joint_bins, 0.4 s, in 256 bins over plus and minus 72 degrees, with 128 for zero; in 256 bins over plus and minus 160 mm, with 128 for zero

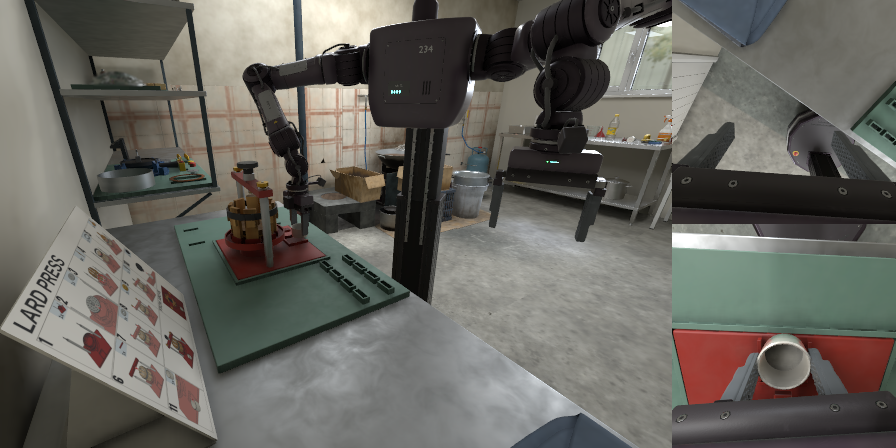R joints 75 68 -120 117 -51 -24 155, 304 -286 70, 0 0 -100, 38 92 0, 54. L joints 112 53 -124 93 -73 12 128, 505 330 265, 0 0 -100, 0 -100 0, 110. Torso joints 863. Base. Camera 1068 275 451, -81 -45 -36, -48 88 0

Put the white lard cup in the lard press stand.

125 126 128 123 132 129 125 119 128 128 128 128 128 128 128 255 128 128 128 128
